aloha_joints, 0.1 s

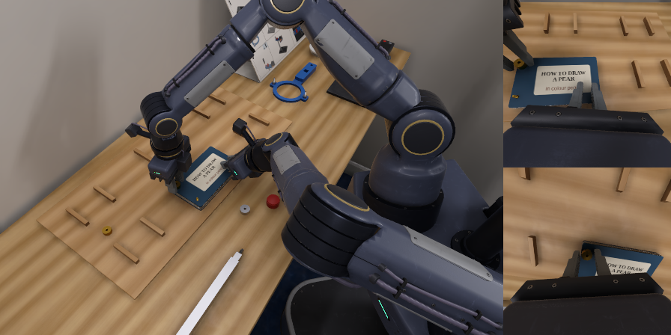R joints 25 50 18 81 -43 54 -136, 539 -324 41, 0 0 -100, -50 -86 0, 27. L joints -35 88 36 76 60 -37 84, 401 -371 39, 43 -57 -70, -80 -60 0, 15. Torso joints 532. Base. Camera 487 206 731, -16 -61 -77, -98 20 4
[-0.616, 1.539, 0.622, 1.319, 1.041, -0.640, 1.464, 0.14, 0.440, 0.867, 0.317, 1.422, -0.752, 0.939, -2.380, 0.25, 0.532, 0.000, 0.000, 0.000]

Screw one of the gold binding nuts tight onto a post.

[-0.616, 1.543, 0.620, 1.316, 1.045, -0.639, 1.460, 0.14, 0.495, 0.883, 0.410, 1.422, -0.832, 0.974, -2.832, 0.00, 0.532, 0.000, 0.000, 0.000]
